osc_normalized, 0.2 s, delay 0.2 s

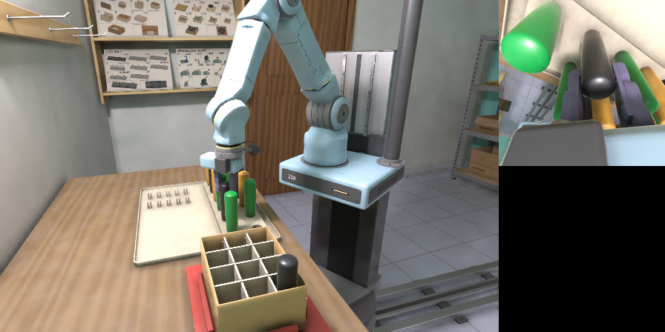R 510 -2 109, 0 0 -100, 26 -97 0, 30. Camera 996 536 427, -68 -66 -33, -69 72 -2

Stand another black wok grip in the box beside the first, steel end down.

[0.000, -0.001, 0.049, 0.000, 0.000, 0.000, 0.33]
